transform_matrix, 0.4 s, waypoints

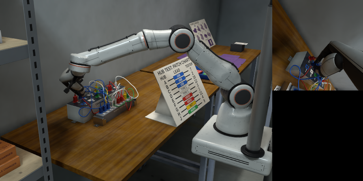R 747 251 1025, 4 -59 -81, 99 -8 10, 0, tips 22 51 176, 24 77 177, 10 64 89, -14 60 79, -31 60 72. Base. Camera -199 1270 1560, 49 -80 -36, -85 -52 1
matrix: 0.120 0.992 0.038 0.747 0.807 -0.075 -0.585 0.251 -0.578 0.100 -0.810 1.025; gripper: 0.000; thumb: 0.022 0.051 0.176; index: 0.024 0.077 0.177; middle: 0.010 0.064 0.089; ring: -0.014 0.060 0.079; little: -0.031 0.060 0.072
base: 0.000 0.000 0.000

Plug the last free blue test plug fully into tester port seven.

matrix: 0.117 0.992 0.039 0.747 0.806 -0.072 -0.587 0.250 -0.580 0.099 -0.809 1.016; thumb: 0.023 0.067 0.171; index: 0.026 0.063 0.172; middle: 0.009 0.064 0.089; ring: -0.014 0.060 0.080
